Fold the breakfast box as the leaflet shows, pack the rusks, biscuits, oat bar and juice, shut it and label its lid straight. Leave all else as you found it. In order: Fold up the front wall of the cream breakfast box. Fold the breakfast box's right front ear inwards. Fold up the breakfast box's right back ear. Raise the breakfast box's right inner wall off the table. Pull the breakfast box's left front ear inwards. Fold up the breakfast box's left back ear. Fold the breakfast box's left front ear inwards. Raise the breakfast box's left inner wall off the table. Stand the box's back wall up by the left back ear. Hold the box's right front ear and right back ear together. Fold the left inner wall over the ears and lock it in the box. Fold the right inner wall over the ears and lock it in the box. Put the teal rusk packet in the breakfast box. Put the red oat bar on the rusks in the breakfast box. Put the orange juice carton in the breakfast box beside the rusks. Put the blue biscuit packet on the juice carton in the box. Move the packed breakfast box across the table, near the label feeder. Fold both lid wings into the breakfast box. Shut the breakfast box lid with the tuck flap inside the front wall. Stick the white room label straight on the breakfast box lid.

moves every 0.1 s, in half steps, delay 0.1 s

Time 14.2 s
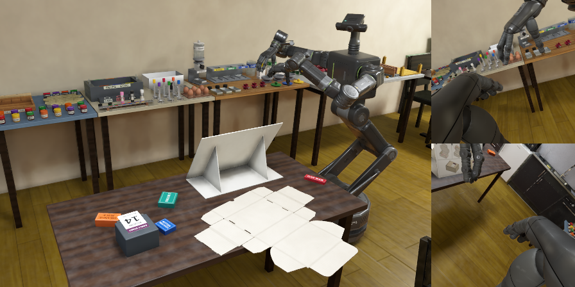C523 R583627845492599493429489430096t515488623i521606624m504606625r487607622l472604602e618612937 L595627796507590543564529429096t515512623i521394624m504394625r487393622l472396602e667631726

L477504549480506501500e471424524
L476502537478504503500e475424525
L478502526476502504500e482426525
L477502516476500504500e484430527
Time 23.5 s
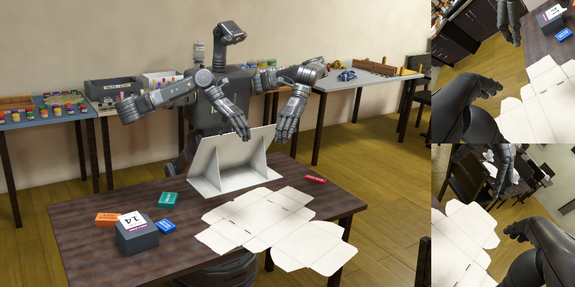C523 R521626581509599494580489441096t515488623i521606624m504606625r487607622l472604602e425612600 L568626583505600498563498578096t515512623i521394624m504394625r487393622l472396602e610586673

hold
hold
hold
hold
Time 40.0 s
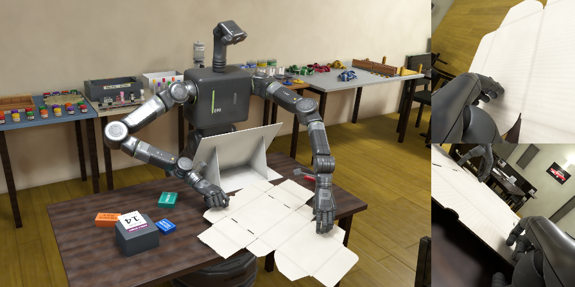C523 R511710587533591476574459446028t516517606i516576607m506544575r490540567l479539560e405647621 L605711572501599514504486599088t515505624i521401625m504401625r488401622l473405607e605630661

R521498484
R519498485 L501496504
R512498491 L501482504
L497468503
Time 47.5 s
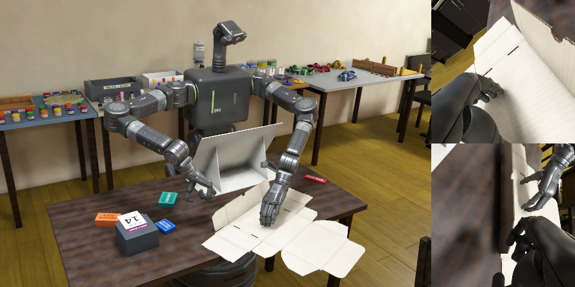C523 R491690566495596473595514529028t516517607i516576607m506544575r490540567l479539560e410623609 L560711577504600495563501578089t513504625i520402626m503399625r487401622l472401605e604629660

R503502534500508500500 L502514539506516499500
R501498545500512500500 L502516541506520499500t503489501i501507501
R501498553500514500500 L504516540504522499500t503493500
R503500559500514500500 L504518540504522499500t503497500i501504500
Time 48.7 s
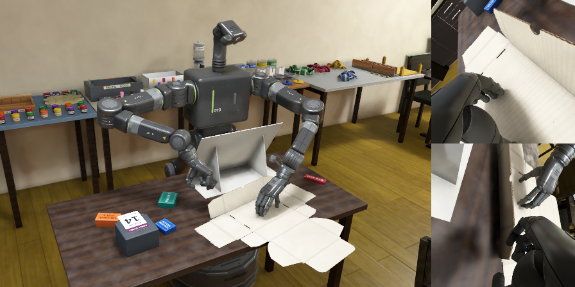C523 R491691592489596474599514509028t516517607i516576607m506544575r490540567l479539560e401622618 L559710592503600495585500553083t515501625i521403626m504402625r488401622l472401605e613633668

Lt500502500m500500501
R503500497
Lt500502500i500499500
L512532507503502497500
L515522509503506497500t499503499
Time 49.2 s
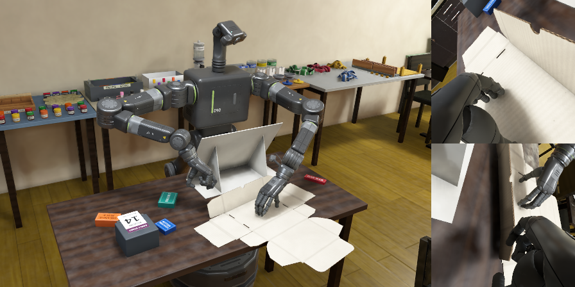C523 R491691593489596474599514509028t516517607i516576607m506544575r490540567l479539560e400622618 L559710592503600495585500553084t516501625i521403626m505402625r488401622l472401605e613634668

L518516508505510497500
R504500501 L522516507503516497500t499502499i500501500m500501500
L522516505503518497500t499499500
L522516507503520495500m500505501
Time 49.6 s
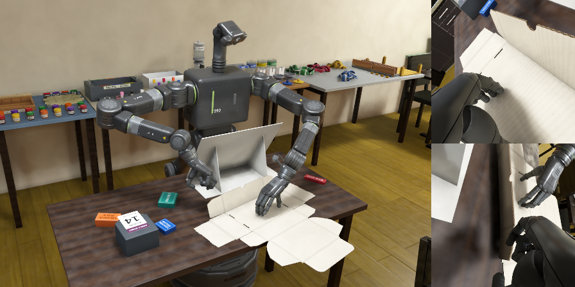C523 R491692592489596475599514509028t516517607i516576607m506544575r490540567l479539560e400622618 L561710592503600495588500547089t515503625i521400625m504398624r488401622l472401605e613635669

R502498501 L518520506503518497500m500504501
R502500501 L514530507503512497500t499499500
L512536507t498500500
L510536508503504495500i501502500
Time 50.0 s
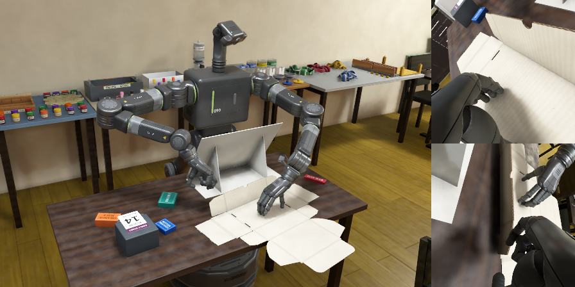C523 R491691593489596474599514509028t516517607i516576607m506544575r490540567l479539560e401622618 L563711592502600495593500538089t518504625i520401625m503399624r488401622l472401605e612638669

R504500499
hold
hold
R504508476500492500500e508494492
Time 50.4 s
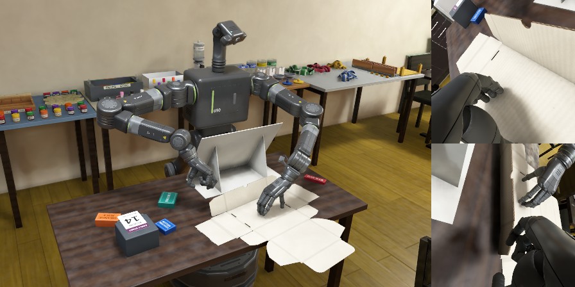C523 R491692593489596474599514509028t516517607i517576607m506544575r490540567l479539560e401622618 L563711592503600494593500537089t519504625i520401625m503399624r488401622l472401605e612638669

R504522458500484500500
R504550458500484500500
R505574478
R508580482500496502500
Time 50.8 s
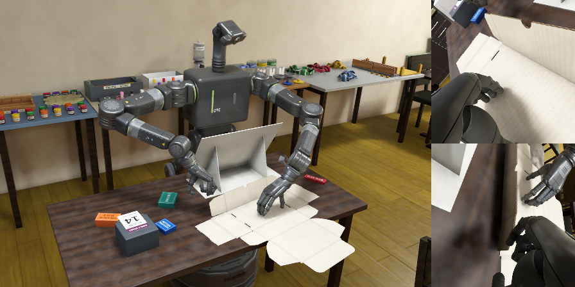C523 R492698587491596474598514517028t516517607i516576607m506544575r490540567l479539560e403622615 L563711592503600494593500537089t519504625i520400625m503399624r488401622l472401605e612638669

R513568472500496500500
R526546450500492500500
R540526436502486500500 L511536510i501501501
R562510435509480502500r499501500 Lt497500500
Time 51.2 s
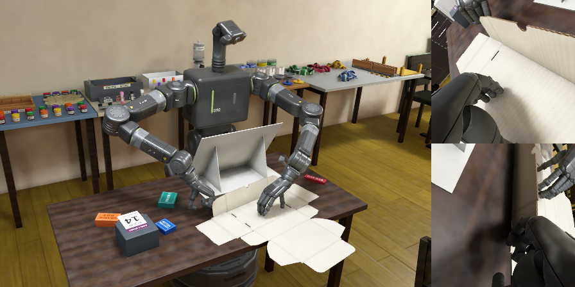C523 R494709580493596473597513521028t516517607i517576607m506543575r491540566l479539560e409627611 L563711592503600494593500537089t518504625i520401625m503399624r488401622l472401605e612638669

R576500450517476504500
R587492476524476506500i499500501e596512449
R587486503527476508500e596508455
R578486532527476510500e586508466
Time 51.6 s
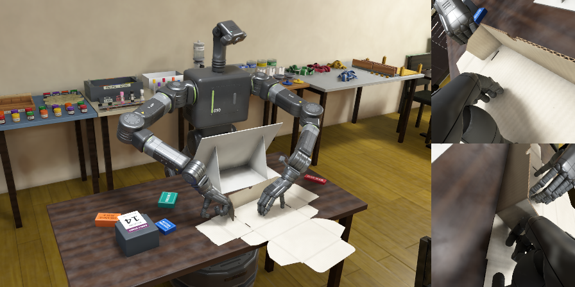C523 R508710573494599484592512537027t516517607i516576608m506544575r490540566l479539560e424631601 L563711592502600494593500537089t519504625i520400625m503399624r488401622l472401605e612638669

R565494554528478512500e572510475
R541502562524488513500
R518506555517496510500
R500496516505500503500i499501500
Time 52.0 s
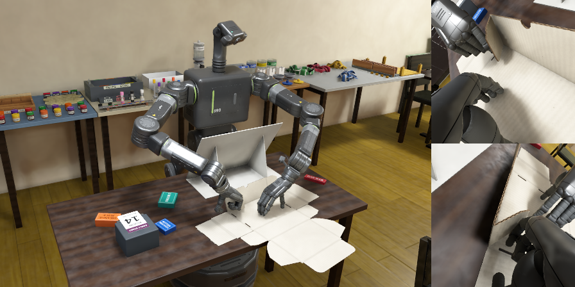C523 R518709583488599500586511550027t516517607i516576608m506544575r490540566l479539560e439632596 L563711592502600494593500537089t519504625i520400625m503399624r488401622l472401605e612638669

R494482475493502496500
R482470447483508492500i499501499
R470462439479512491500i500501499
R457454445481514490500
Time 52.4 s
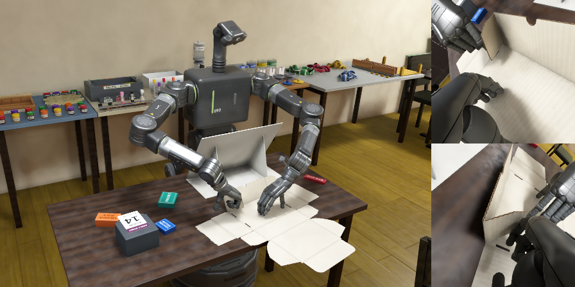C523 R516706579490599495588511546028t516517607i516577608m506544575r490540566l479539560e436631596 L563711592502600494593500537089t519504625i520400625m503399624r488401622l472401605e612638669

R456444447483514492500i500499500
R476442444489510490500e468474510
R507448436497506486500e503486497
R544470429501502481500e539506484
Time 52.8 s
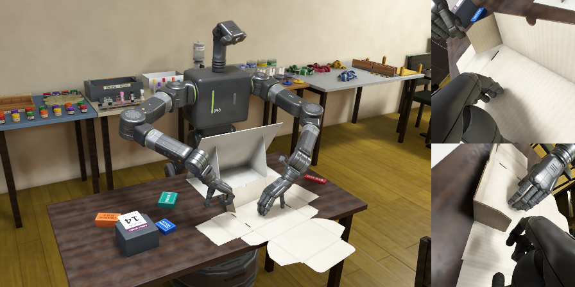C523 R510695568497599486592509538028t516517607i516576607m506544575r490540566l479539560e426626599 L563711592503600494593500537089t519504625i520401625m503399624r488401622l472401605e612638669

R568494427505502478500e563526480
R579514430505502478500e581540477
R581522430505504478500e592544481
R575544438502502485500
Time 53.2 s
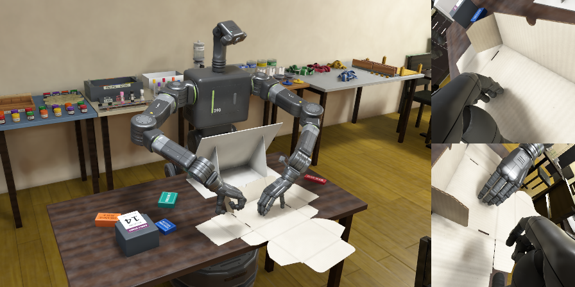C523 R523694554511599489593494537027t516517607i516576607m506544575r490540566l479539560e437630596 L563711592502600494593500537089t519504625i520401625m503399624r488401622l472401605e612638669

R569560445500502492500
R557566457499500496500
R544556468
R525534483
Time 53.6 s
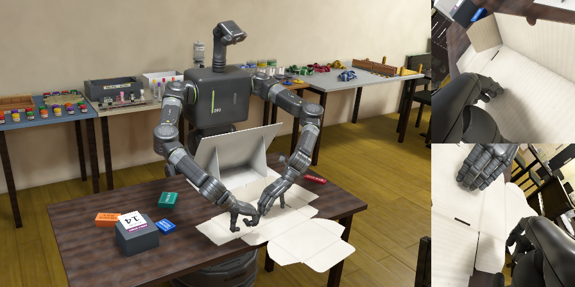C523 R535704544517598490592487536027t516517607i516576607m506544575r490540566l479539560e458639594 L563711592502600494593500537089t519504625i520400625m503399624r488401622l472401605e612638669

R511514493
hold
hold
hold
R502514500
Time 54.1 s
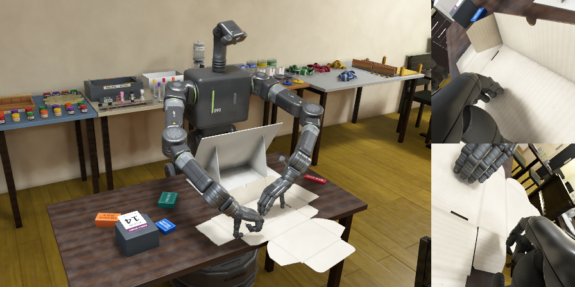C523 R537707543517598490592488536027t516517607i516576607m506544575r490540566l479539560e466642595 L563711592502600494593500537089t519504625i520400625m503399624r488401622l472401605e612638669

R502528500
R504534499
R504526499
R504518499
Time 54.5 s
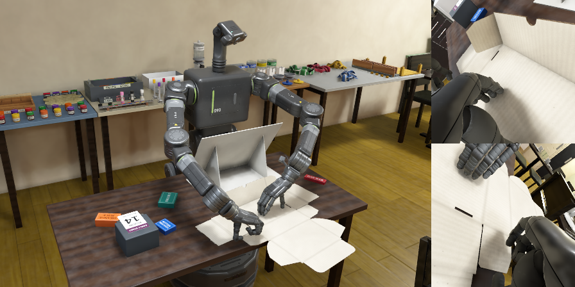C523 R537712543517598490592488536027t516517607i516576607m506544575r490540566l479539560e469644596 L563711592502600494593500537089t519504625i520400625m503399624r488401622l472401605e612638669

R502516501
R507512504
R510506506
R513504509
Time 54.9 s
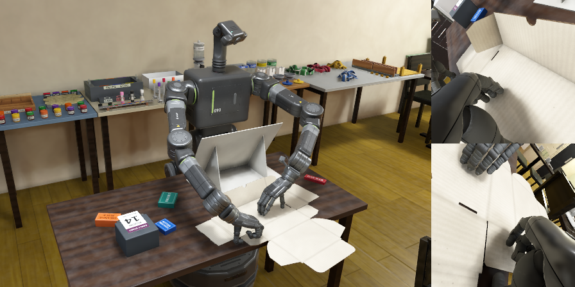C523 R538715543517598490592488536027t516517607i516576607m506544575r490540566l479539560e471646597 L563711592502600494593500537089t519504625i520400625m503399624r488401622l472401605e612638669

R515504509
R515504511
R515504511
Rt501501499
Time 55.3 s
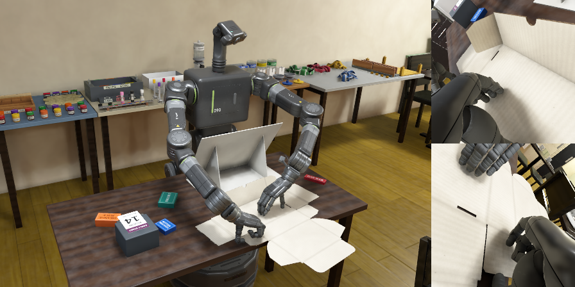C523 R539715544516598489593488536028t515517607i516576607m506544575r490540566l479539560e470646597 L563711592502600494593500537089t519504625i520400625m503399624r488401622l472401605e612638669

R513504509t502502499
R512504507
Rt503503499
hold
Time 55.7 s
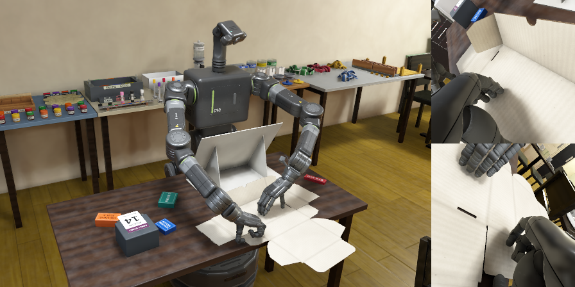C523 R539715544516598489593489536029t514516607i516576607m506544575r490540566l479539560e470646597 L563711592502600494593500537090t519505624i520401625m503400624r488401622l472401605e612638669

R512498507t504503499
R513488509
R517474510t504504498e485482491
R521460511502502500500
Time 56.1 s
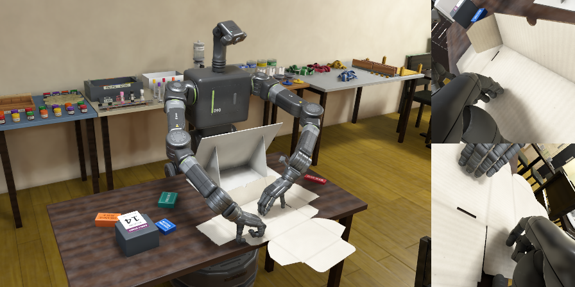C523 R540714544516598489593489536029t515516608i516576607m506544575r490540566l479539560e469645597 L564711592502600494593500537090t519506624i520401625m503400624r488401622l472401605e612638669

R527452518
R535448524504502499500
R543450530504502499500t504504497
R548460533
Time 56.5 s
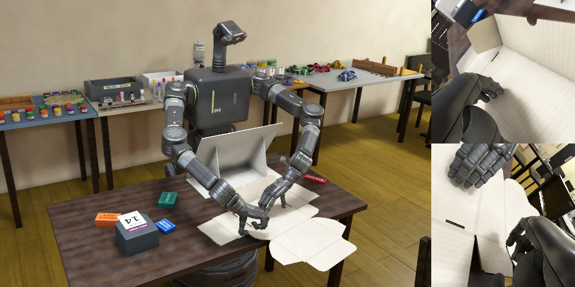C523 R542705546516598489593489535028t516517607i516576607m506544575r490540566l479539560e465640595 L564711592501600494593501537091t519507624i520401625m504401624r488401622l472401605e612638669

R533478523502502500500
R502496501
R474512480t500499500
R458522465500500500500t500497501
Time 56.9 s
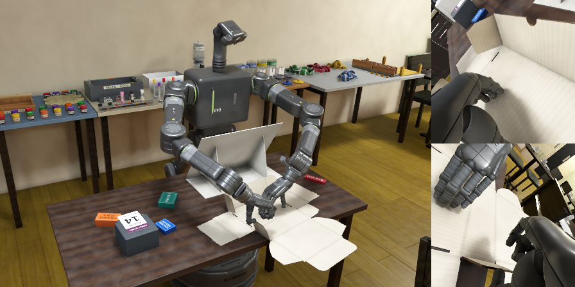C523 R548699550516598490593488534023t519522605i516576607m506544575r490540566l479539560e465637594 L564711592501600494593501537091t519507624i520401625m503401624r488401622l472401605e612638669

R460530465500498500500t498497501
R472536472t498497501
R485530483t498498501
R494518491
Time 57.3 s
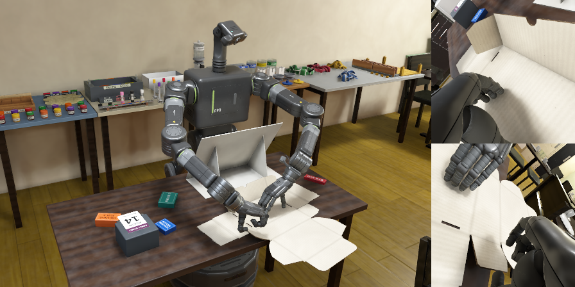C523 R540704543516598490593488535026t517519606i516576607m506544575r490540566l479539560e466640595 L564711592502600494593501537091t519507624i520401625m503401624r488401622l472401605e612638669

hold
L504536507
hold
hold
hold
R500500498
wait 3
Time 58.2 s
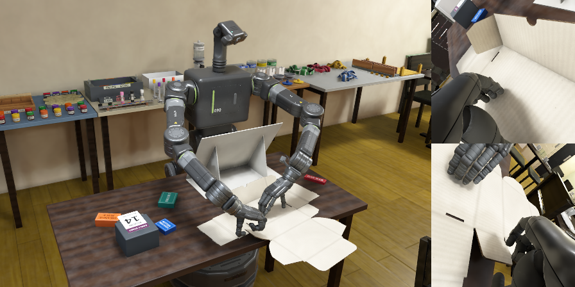C523 R539706542516598490593488535027t516517607i516576607m506544575r490540566l479539560e468642595 L564711592501600494593501537091t519507624i520401625m504401624r488401622l472401605e612638669

R504514499500498500500
R508528500
R511538501500498500500
R511534503500498500500
R521520511
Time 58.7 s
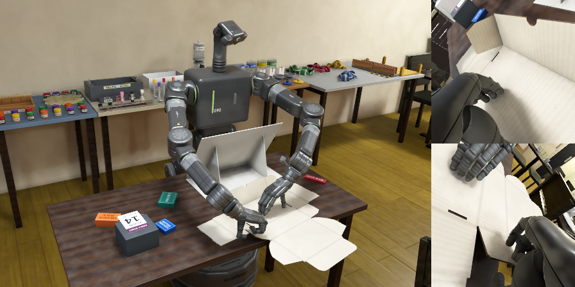C523 R540710543517598490593488535027t516517607i516576607m506544575r490540566l479539560e472644597 L564711592501600494593501537091t519507624i520401625m504401624r488401622l472401605e612638669

R532502519500502500500e498494499
R540476521502508501500e481480490
R544456518504512501500
R551450520506514500500
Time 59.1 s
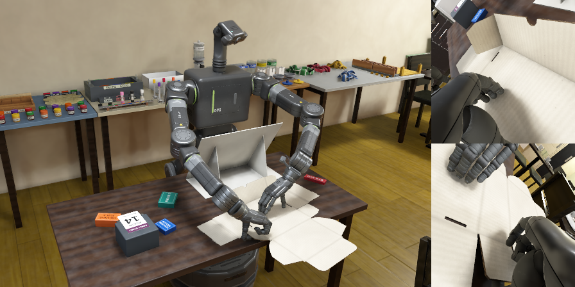C523 R546711546516598490593488534027t516517607i516576607m506544575r490540566l479539560e473643597 L564711592501600494593501537091t519507624i520401625m504401624r488401622l472401605e612638669

R556458525504514501500
R563474529504514501500
R568490532504514501500
R566512531506514500500t499501499
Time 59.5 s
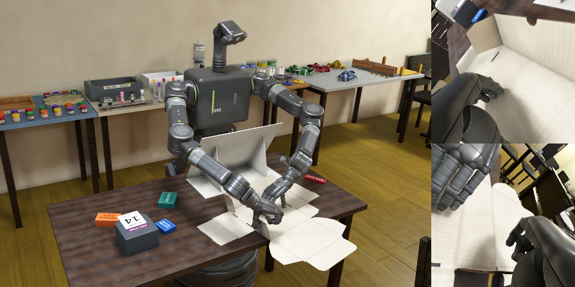C523 R556703551514599492596488525028t517517607i516576607m506544575r490540566l479539560e472639595 L564711592501600494593501537091t519507624i520401625m504401624r488401622l472401605e612638669

R559528528506514500500
R546540519504512501500
R534540514504510501500e536514513
R517528504
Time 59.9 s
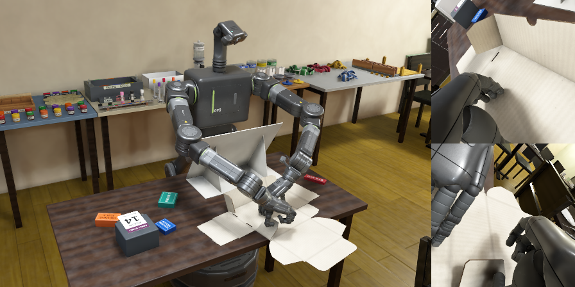C523 R568707557513599495598488515027t516518606i516576607m506544575r490540566l479539560e480641597 L564711592501600494593501537091t519507624i520401625m504401624r488401622l472401605e612638669

R504510499
R486484493498496499500
R470466487496492499500t500499500
R453458477496488499500
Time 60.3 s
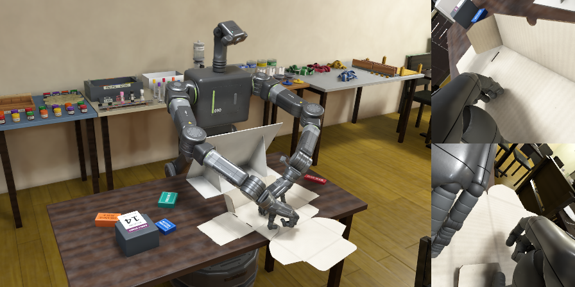C523 R569710557513599495598488514027t516518606i516576607m506544575r490540566l479539560e482642598 L564711592501600494593501537091t519507624i520401625m504401624r488401622l472401605e612638669

R443464471496486499500
R436472469496486499500
R435470471496486499500
R440454482498490500500e449472486
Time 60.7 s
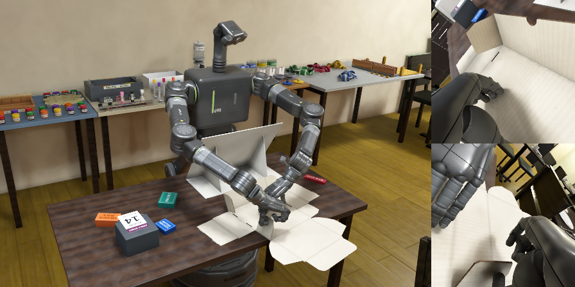C523 R559702552514599493597488522027t516518606i516576607m506544575r490540566l479539560e473638595 L564711592501600494593501537091t519507624i520401625m504401624r488401622l472401605e612638669

R445440493502492501500e443460488
R430458499505488503500e442472492 Le490506494
R411496498507484504500e444496500
R396520496507480504500e449508503
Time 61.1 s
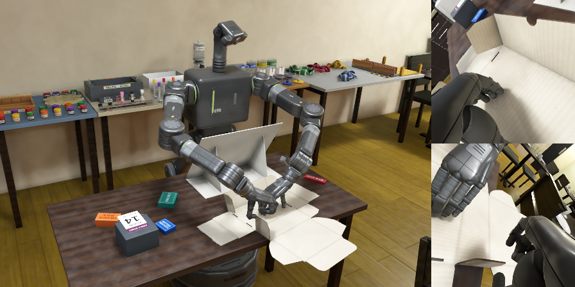C523 R547693550514599494595488529027t516518606i516576607m506544575r490540566l479539560e462633593 L564711592501600494593501537091t519507624i520401625m504401624r488401622l472401605e612638669

R394524496507480504500
R393520494507480504500
R398522495507480504500
R397528493507480504500
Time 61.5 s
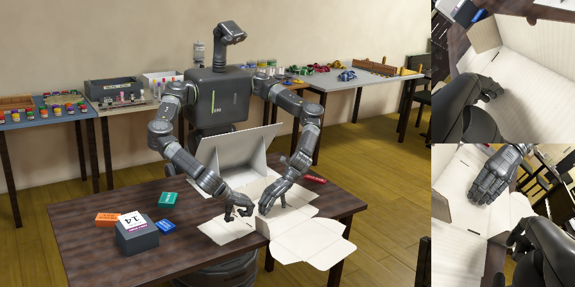C523 R526696550512599499591489541027t516518606i516576607m506544575r490540566l479539560e452634594 L564711592501600494593501537091t519507624i520401625m504401624r488401622l472401605e612638669

R405534493507482504500
R431546489505488505500
R462550487
R487538491
